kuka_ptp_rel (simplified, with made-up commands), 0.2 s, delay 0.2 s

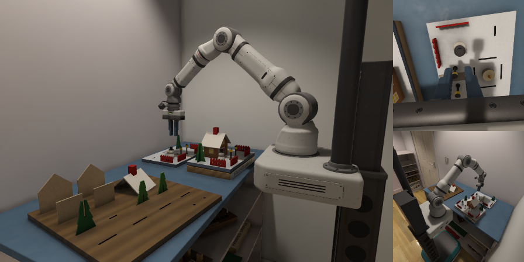R joints 11 43 86 2 51 -98, 661 -108 153, 0 3 -100, 100 -8 0, 20. Torso joints 601. Base. Camera -17 958 387, 45 -88 -17, -89 -45 0

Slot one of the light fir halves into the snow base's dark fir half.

PTP_REL {A1 -4.75, A2 -2.62, A3 5.69, A4 1.27, A5 -3.17, A6 4.16}
